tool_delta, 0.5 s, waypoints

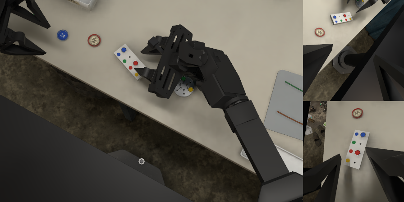R -20 786 249, -62 75 22, 35 1 94, 40. L -216 673 261, 59 76 -26, 3 -35 -94, 66. Camera 852, 0 98 20, 100 0 0

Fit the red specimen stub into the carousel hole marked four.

R501503509501499497496
